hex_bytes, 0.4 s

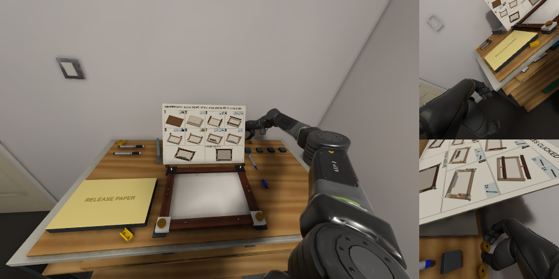R 247 459 711, 2 97 24, -84 -12 53, 21, tips 15 30 124, 24 66 125, 6 65 125, -10 42 57, -22 41 52. L -508 398 -8, 0 100 0, 1 0 -100, 51, tips 15 -13 124, 24 -80 126, 6 -80 126, -10 -40 66, -21 -39 60. Base. Head -38 30. Camera 533, 4 57 82, 100 -6 0

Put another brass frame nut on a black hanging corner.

8E45BA5F57F78057D9F14800800800800800800800800800800800800800800800800800800800800800770800800800800800800800800800800800800800800800800800800800800
